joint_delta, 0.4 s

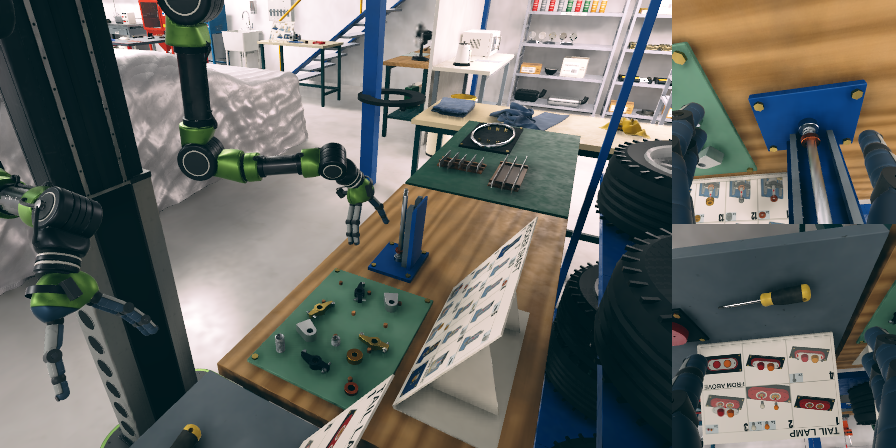R joints 0 -41 137 -44 -68 -70, 334 -290 1079, 57 0 -82, 0 100 0, 126, tips 0 -75 146, 12 74 147, -12 74 147. L joints 28 -11 106 -24 -56 -118, 443 429 983, 33 -4 -94, 22 97 4, 126, tips 0 73 146, 12 -73 147, -12 -73 147. Torso joints 829. Base. Camera 875 -511 1581, -44 75 -49, 86 51 1

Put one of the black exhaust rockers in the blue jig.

R501500500500500500500t500500500i500500500m500500500 L429507490425437610480t500488500i500513500m500513500 B500500500
